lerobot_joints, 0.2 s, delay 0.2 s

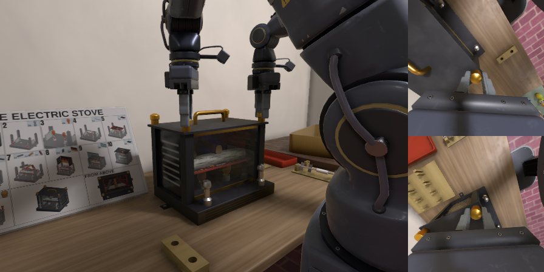R joints -50 34 -42 93 3 65 122, 461 -110 246, 0 0 -100, -93 36 0, 26. L joints 3 25 21 95 -30 70 -107, 463 172 246, 0 -1 -100, -70 71 0, 26. Torso joints 489. Base. Camera -1 492 311, 77 -62 -18, -63 -78 -1
{"right_j1.pos": -49.8, "right_j2.pos": 34.1, "right_j3.pos": -42.5, "right_j4.pos": 93.1, "right_j5.pos": 3.0, "right_j6.pos": 64.8, "right_j7.pos": 121.5, "right_grip.pos": 24, "left_j1.pos": 3.4, "left_j2.pos": 25.2, "left_j3.pos": 21.1, "left_j4.pos": 94.6, "left_j5.pos": -29.5, "left_j6.pos": 70.4, "left_j7.pos": -107.1, "left_grip.pos": 24, "t1.pos": 489.1, "forward.pos": 0.0, "left.pos": 0.0, "turn_left.pos": 0.0}

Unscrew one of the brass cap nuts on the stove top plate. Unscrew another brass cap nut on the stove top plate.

{"right_j1.pos": -41.0, "right_j2.pos": 30.5, "right_j3.pos": -29.0, "right_j4.pos": 93.2, "right_j5.pos": -5.3, "right_j6.pos": 65.0, "right_j7.pos": 75.2, "right_grip.pos": 0, "left_j1.pos": -3.9, "left_j2.pos": 24.1, "left_j3.pos": 11.3, "left_j4.pos": 94.8, "left_j5.pos": -25.6, "left_j6.pos": 68.6, "left_j7.pos": -57.0, "left_grip.pos": 0, "t1.pos": 489.1, "forward.pos": 0.0, "left.pos": 0.1, "turn_left.pos": 0.0}
